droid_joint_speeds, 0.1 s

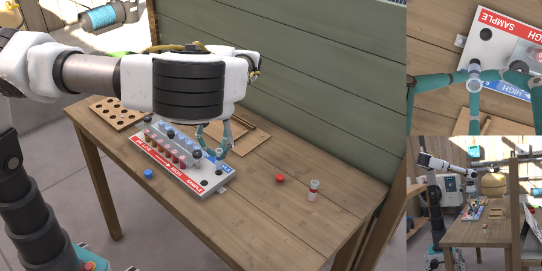R joints 25 100 -47 109 -89 67 133, 338 -490 103, 0 -1 -100, 51 86 0, 17, tips 0 -15 199, 12 8 199, -13 8 199. Torso joints 450. Base. Camera -363 -825 814, 68 37 -64, 45 -89 -4

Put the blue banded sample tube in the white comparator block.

[-0.01, -0.01, -0.01, -0.01, -0.01, -0.02, 0.00, 0.99, 0.000, 0.011, -0.007, -0.011, -0.001, -0.005, 0.011, -0.011, -0.005, 0.000, 0.000, 0.000, 0.00]
